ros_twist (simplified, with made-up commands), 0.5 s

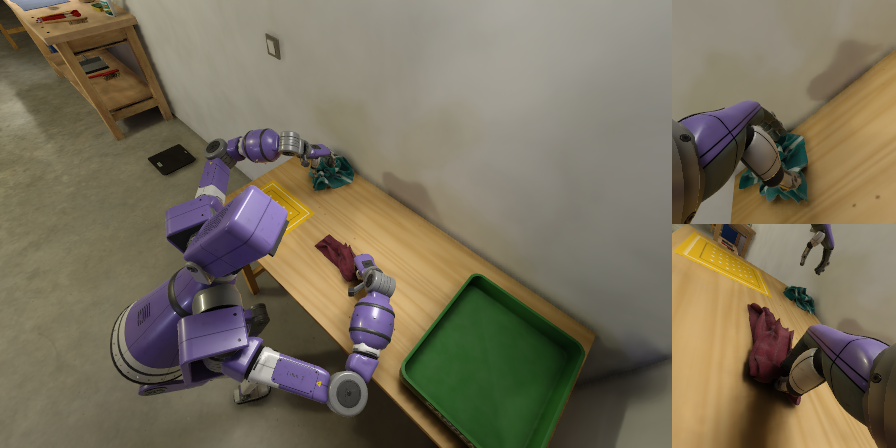R 541 -24 819, 3 18 -98, 16 97 18, 4, tips 14 35 125, 19 53 126, 4 54 125, -13 49 122. L 549 379 966, 16 6 -99, -94 -30 -17, 64, tips 15 -7 124, 21 -87 125, 4 -87 125, -12 -87 122. Base. Camera 254 -479 1778, 24 57 -79, 94 -35 3

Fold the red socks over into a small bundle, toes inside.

right_twist: {linear: {x: -0.034, y: 0.074, z: 0.111}, angular: {x: -0.16, y: 0.02, z: 0.21}}
right_gripper: {position: 0.000}
right_thumb: {thumb_x: 0.000, thumb_y: 0.000, thumb_z: 0.000}
right_index: {index_x: 0.000, index_y: 0.000, index_z: 0.000}
right_middle: {middle_x: 0.000, middle_y: 0.000, middle_z: 0.000}
right_ring: {ring_x: 0.000, ring_y: 0.000, ring_z: 0.000}
left_twist: {linear: {x: 0.000, y: 0.000, z: 0.000}, angular: {x: 0.00, y: 0.00, z: 0.00}}
left_gripper: {position: 0.064}
left_thumb: {thumb_x: 0.000, thumb_y: 0.000, thumb_z: 0.000}
left_index: {index_x: 0.000, index_y: 0.000, index_z: 0.000}
left_middle: {middle_x: 0.000, middle_y: 0.000, middle_z: 0.000}
left_ring: {ring_x: 0.000, ring_y: 0.000, ring_z: 0.000}
cmd_vel: {linear: {x: 0.000, y: 0.000}, angular: {z: 0.000}}
